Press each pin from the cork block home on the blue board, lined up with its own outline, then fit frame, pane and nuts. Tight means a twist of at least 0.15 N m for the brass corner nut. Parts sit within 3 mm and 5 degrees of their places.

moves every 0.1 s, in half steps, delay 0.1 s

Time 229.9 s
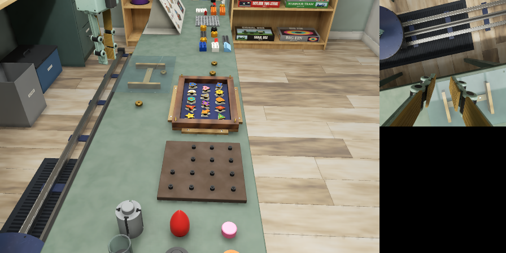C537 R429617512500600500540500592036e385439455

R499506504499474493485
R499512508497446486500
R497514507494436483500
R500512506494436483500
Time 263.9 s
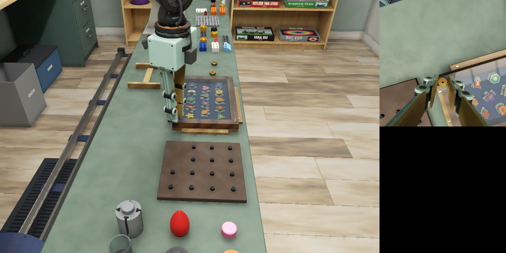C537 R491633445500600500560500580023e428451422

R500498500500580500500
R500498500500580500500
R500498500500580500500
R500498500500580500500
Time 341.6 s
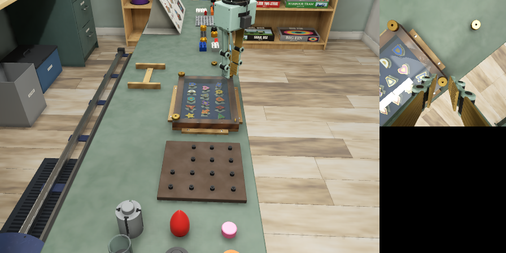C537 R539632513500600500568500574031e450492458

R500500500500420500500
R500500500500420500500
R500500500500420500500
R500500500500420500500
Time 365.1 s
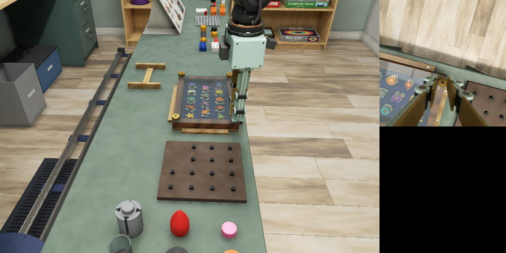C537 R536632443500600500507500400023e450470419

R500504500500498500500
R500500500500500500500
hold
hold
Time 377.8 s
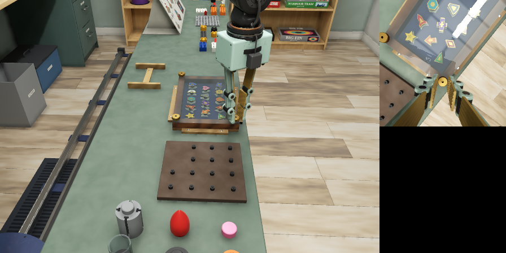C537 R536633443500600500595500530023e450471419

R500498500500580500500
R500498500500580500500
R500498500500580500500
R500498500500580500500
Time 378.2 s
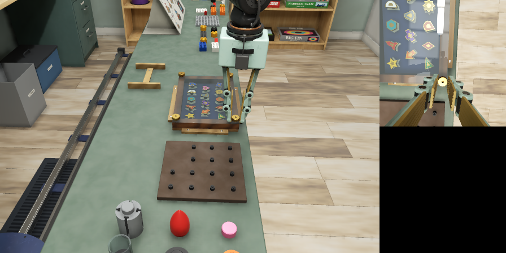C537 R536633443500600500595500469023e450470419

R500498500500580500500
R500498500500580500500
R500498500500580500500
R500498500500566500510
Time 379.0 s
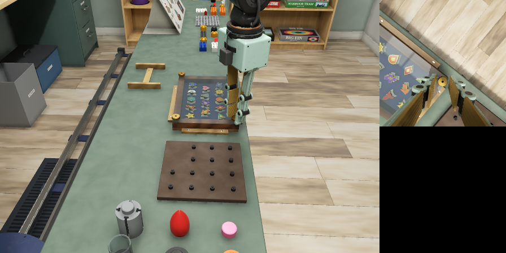C537 R536632443500600500547500412032e450470419

hold
R500500500500484500500
R500500500500452500500
R500500500500428500500
R500500500500420500500
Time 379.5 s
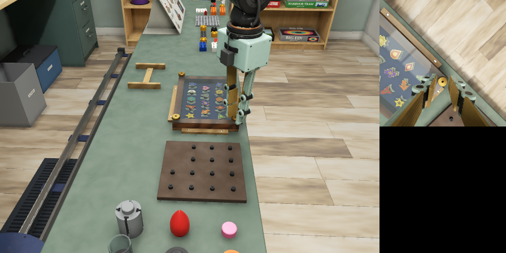C537 R536632443500600500567500426032e450470419

R500500500500420500500
R500500500500418500500
R500500500500420500500
R500500500500420500500
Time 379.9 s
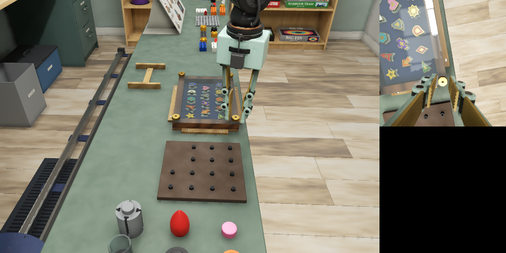C537 R536632443500600500598500479032e450470419

R500500500500420500500
R500500500500420500500
R500500500500420500500
R500500500500420500500
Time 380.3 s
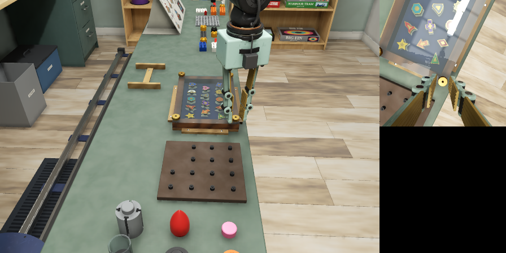C537 R536632443500600500592500539032e450470419

R500500500500420500500
R500500500500420500500
R500500500500420500500
R500500500500420500500
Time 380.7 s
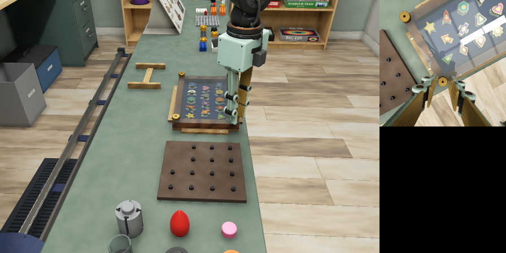C537 R536632443500600500552500585032e450470419

R500500500500420500500
R500500500500420500500
R500500500500420500500
R500500500500420500500
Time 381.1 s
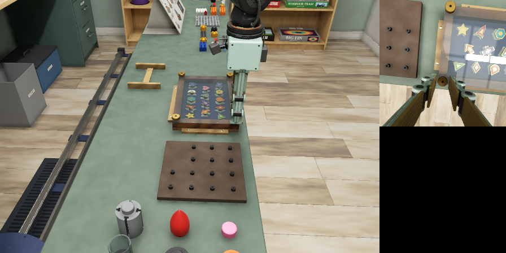C537 R536632443500600500493500600032e450470419

R500500500500420500500
R500500500500420500500
R500500500500420500500
R500500500500420500500
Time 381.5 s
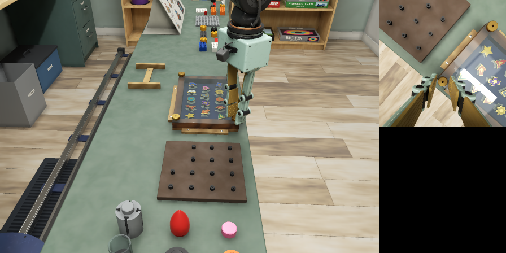C537 R536632443500600500436500577032e450471419

R500500500500420500500
R500500500501420498500
R500500500501420498500
R500500500500420500500
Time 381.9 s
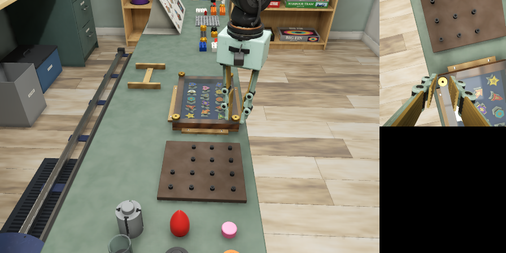C537 R536632443500600500403500526032e450470419

R500500500500420500500
R500500500500420500500
R500500500500420500500
R500500500500420500500
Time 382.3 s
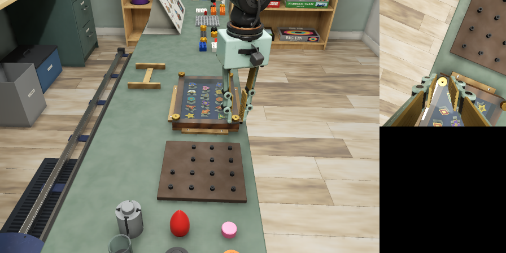C537 R536632443500600500406500465032e450470419

R500500500500420500500
R500500500500420500500
R500500500500420500500
R500500500500420500500
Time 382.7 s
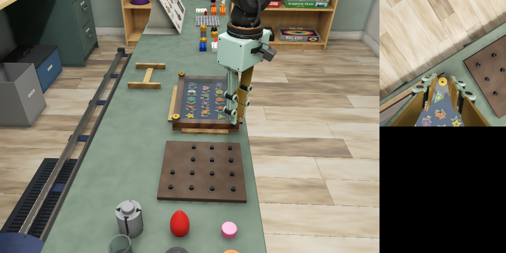C537 R536632443500600500444500417032e450471419

R500500500500420500500
R500500500500422500500
R500500500500442500500
R500500500500474500500
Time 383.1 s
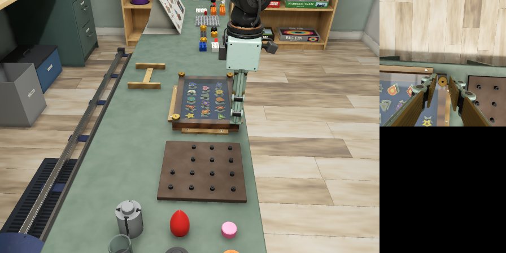C537 R536632443500600500499500400032e450471419

hold
hold
R500500500500502500486
hold
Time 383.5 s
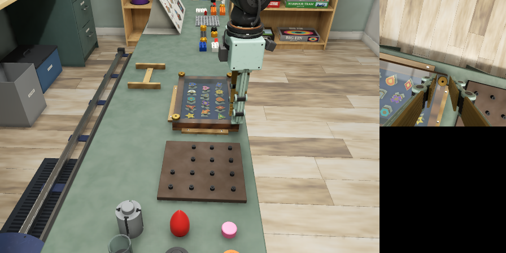C537 R536632443500600500505500400032e450471419

hold
hold
hold
R500500500500520500500
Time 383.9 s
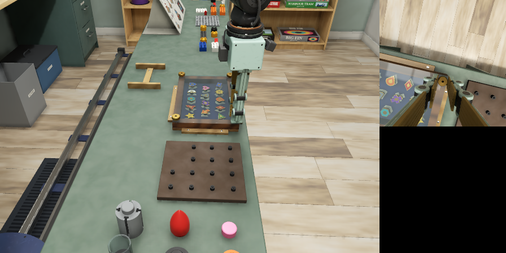C537 R536632443500600500505500400024e450471419

R500500500500554500490
R500500500500576500500
R500500500500580500500
R500500500500580500500
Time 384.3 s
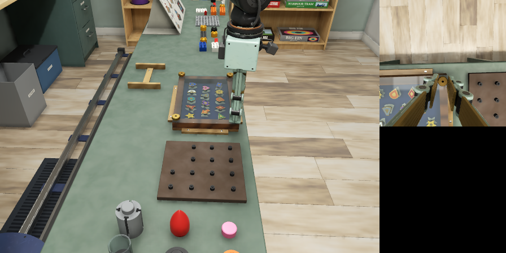C537 R536632443500600500463500407023e450471419

R500500500500580500500
R501500498500580500500
R501500498500580500500
R500500500500580500500
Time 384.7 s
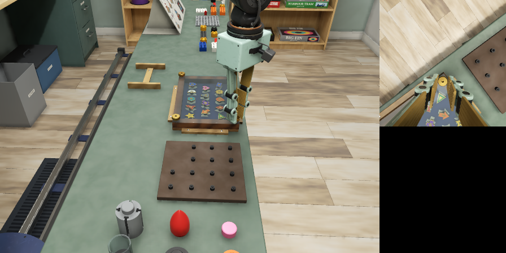C537 R536632443500600500416500445023e450471419

R500500500500580500500
R500500500500580500500
R501500498500582500500
R501500498500580500500
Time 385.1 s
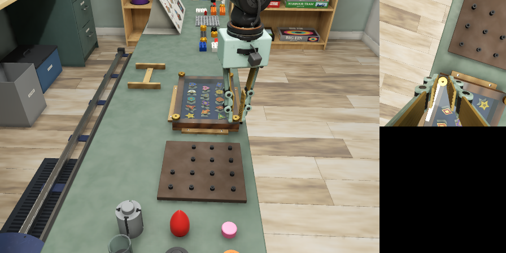C537 R536632443500600500400500504023e450471419

R501500498500580500500
R500500500500580500500
R500500500500580500500
R500500500500580500500
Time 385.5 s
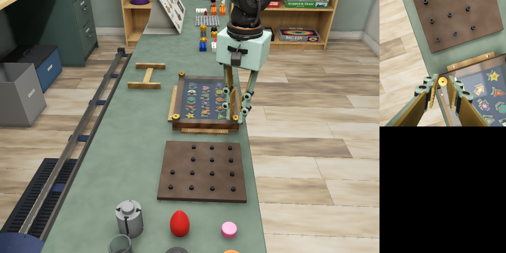C537 R536632443500600500421500561023e450470419

R498500499500580500500
R498500499500580500500
R498500499499580502500
R500500500499580502500
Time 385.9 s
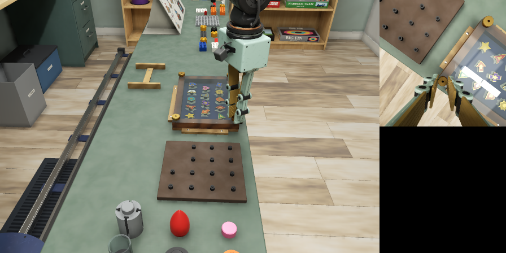C537 R536632443500600500471500596023e450470419

R500500500500582500500
R500500500500580500500
R500500500500580500500
R500500500500580500500
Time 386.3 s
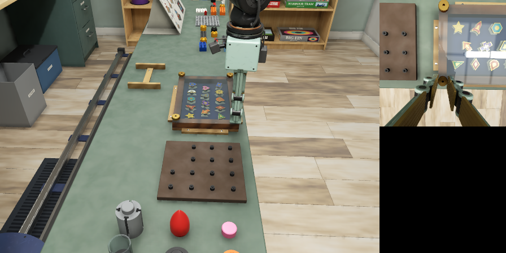C537 R536632443500600500532500595023e450470419

R500500500500580500500
R500500500500580500500
R500500500500580500500
R500500500500580500500
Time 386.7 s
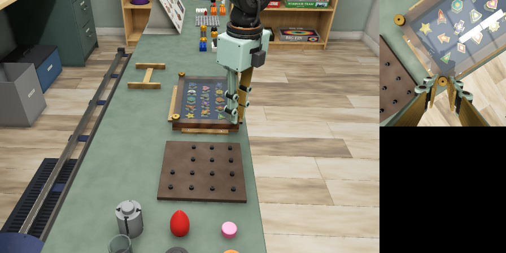C537 R536632443500600500581500559023e450470419

R500500500500580500500
R500500500500580500500
R500500500500582500500
R500500500500580500500
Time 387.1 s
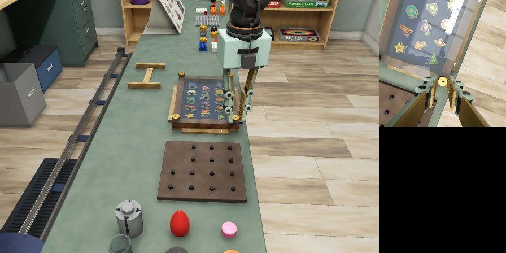C537 R536632443500600500600500501023e450470419

R500500500500580500500
R502500501500580500500
R502500501500580500500
R502500501500580500500
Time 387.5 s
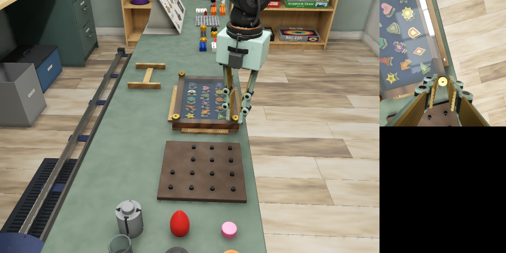C537 R536632443500600500582500443023e450471419

R502498501500578500510
R502498501501552498508
R500498500501520498500
R500500500
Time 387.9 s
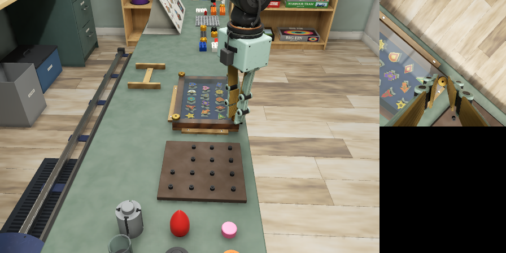C537 R536632443500600500547500412034e450470419

R500502500500498500500
R500500500500472500500
R500500500500438500500
R500500500500420500500
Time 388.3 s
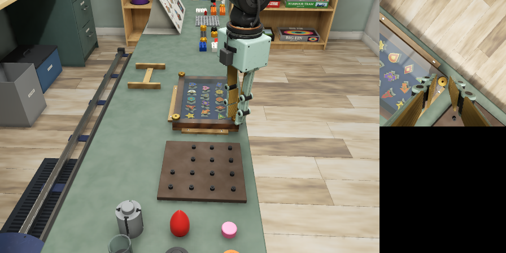C537 R536632443500600500560500420032e450470419

R500500500500418500500
R500500500500418500500
R500500500500418500500
R500500500499418502500
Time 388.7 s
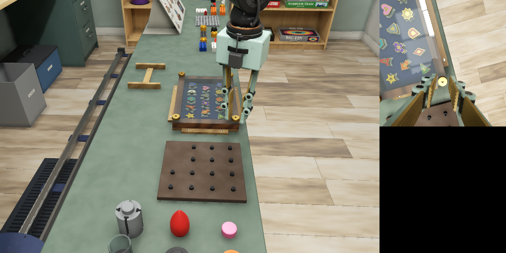C537 R536632443500600500596500471032e450470419

R500500500500420500500
R500500500500420500500
R498498499500418500500
R500500500500418500500
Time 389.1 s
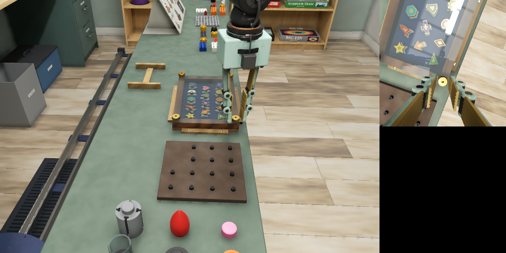C537 R536632443500600500595500532032e450470419

R500500500500420500500
R500500500500420500500
R500500500500418500500
R500500500500418500500
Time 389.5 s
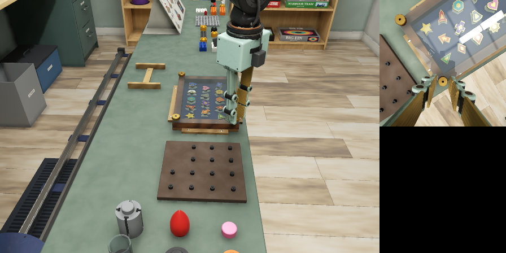C537 R536632443500600500558500581032e450470419

R500500500500420500500
R500500500500424500500
R500500500500454500500
R500500500500486500500
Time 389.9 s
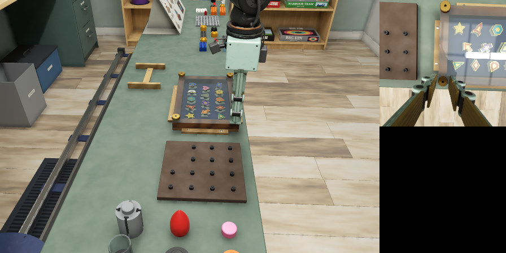C537 R536632443500600500504500600032e450470419

hold
R502500501500500500500
hold
hold
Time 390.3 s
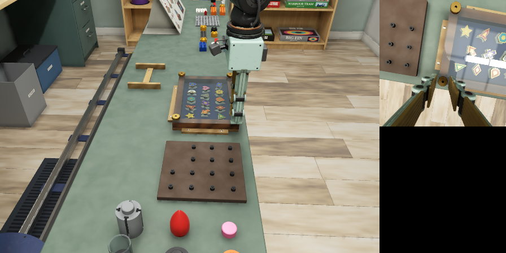C537 R536632443500600500501500600032e450470419

R498500499500500500468
hold
R500500500
hold
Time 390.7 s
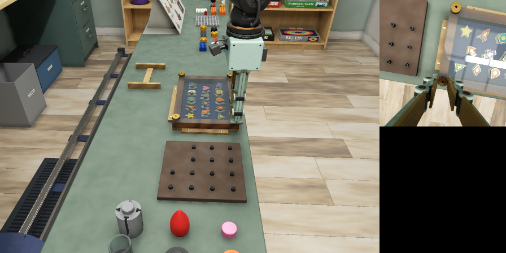C537 R536632443500600500501500600024e450470419

R500500500500506500500
R500500500500536500500
R500500500500566500500
R500500500500578500500
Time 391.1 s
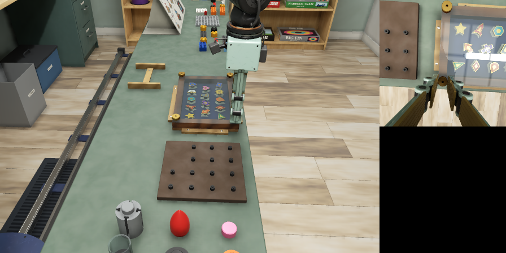C537 R536632443500600500528500596023e450470419

R500500500500580500500
R500500500500582500500
R500500500500580500500
R500500500500580500500
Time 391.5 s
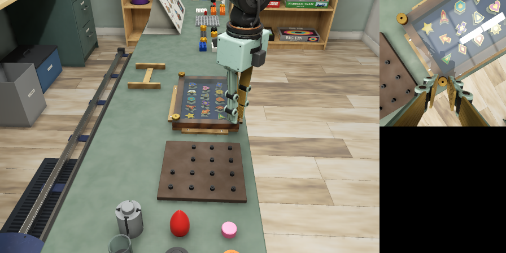C537 R536632443500600500578500562023e450470419

R500500500500582500500
R500500500500582500500
R500500500500580500500
R501500498500580500500
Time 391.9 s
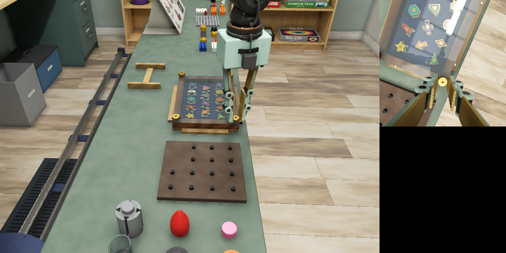C537 R536632443500600500600500505023e450470419

R501500498500580500500
R500500500500582500500
R500500500500584500500
R500500500500474500500
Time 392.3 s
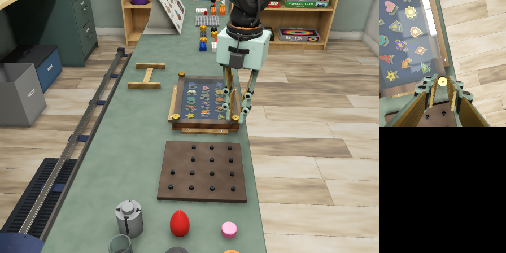C537 R536632443500600500584500446023e450470419

hold
hold
hold
hold
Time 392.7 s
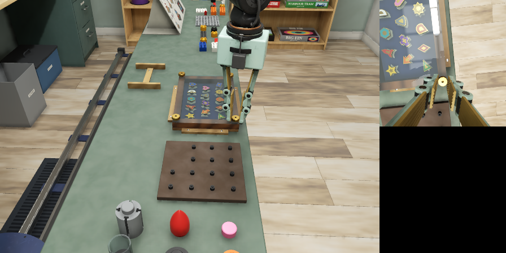C537 R536632443500600500596500471023e450470419

R500500500500522500500
R500500500500544500500
R500500500500554500500
R500500500500554500500
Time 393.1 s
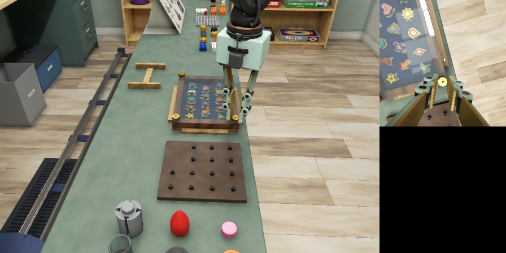C537 R536632443500600500585500447023e450470419

R500500500500554500500
R500500500500550500510
R500500500500532500500
hold
